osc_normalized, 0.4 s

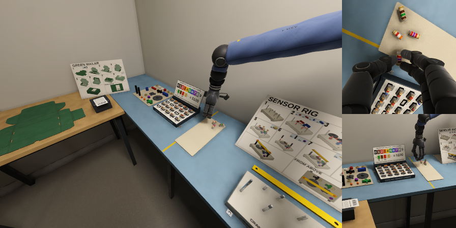R 757 -134 72, -1 1 -100, -96 29 1, 4, tips 0 -14 175, 15 13 178, -15 12 177. Camera 141 8 541, 77 13 -62, 16 -99 0

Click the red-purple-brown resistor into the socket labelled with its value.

[0.080, 0.584, 0.058, 0.014, 0.041, -0.534, 1.00, 0.000, 0.000, 0.000, 0.000, 0.000, 0.000, 0.000, 0.000, 0.000]
